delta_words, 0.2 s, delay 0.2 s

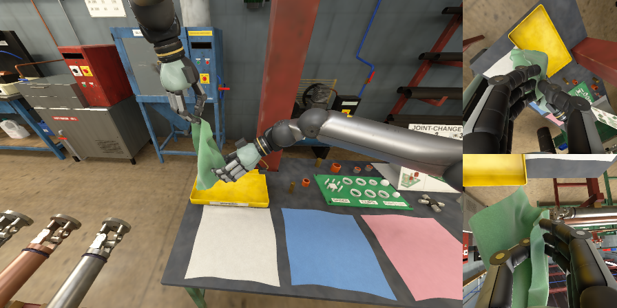R -38 354 369, -81 58 -6, 6 -2 -100, 0, tips 0 -4 142, 23 8 147, 0 11 146, -23 8 147. L -104 182 424, 18 97 14, 69 -23 69, 0, tips 0 6 143, 23 -8 147, 0 -11 146, -23 -8 147. Base. Head 6 37. Camera 561, 0 61 79, 100 0 0

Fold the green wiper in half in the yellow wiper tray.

R right 37 up 9 near 10 cw 2 tipright 12 open 1t500503499i500501500m500494498r500501500 L left 10 down 18 near 14 tipnear 2 ccw 9 tipleft 1t500495498i500500500m500506498r500500500 B500500500
